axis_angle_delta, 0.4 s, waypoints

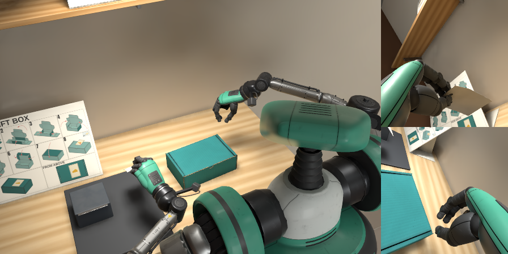R 595 -114 1050, 12 13 -98, 66 73 18, 11, tips 15 34 125, 23 59 125, 7 59 125, -10 41 66, -22 39 59. L 491 265 1056, 87 26 -42, -43 -5 -90, 0, tips 15 -41 124, 23 -52 125, 7 -52 125, -10 -43 56, -22 -42 51. Base. Camera -410 470 1912, 72 -32 -61, -43 -90 -4

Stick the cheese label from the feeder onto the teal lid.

right position: 0.0 0.0 0.0; rotation: 0.91 0.41 0.07 0.1; gripper: 1.0; thumb: 0.0 0.0 0.0; index: 0.0 -0.1 0.0; middle: 0.0 0.0 0.0; ring: 0.0 -0.1 0.0; little: 0.0 0.0 -0.1
left position: 1.8 -10.3 -0.3; rotation: 0.17 -0.98 0.12 1.8; gripper: 0.0; thumb: 0.1 -1.0 -0.3; index: -0.1 0.5 -0.2; middle: -0.1 0.6 -0.3; ring: -0.1 0.0 0.0; little: 0.1 0.1 0.0
base: 0.0 0.0 0.0
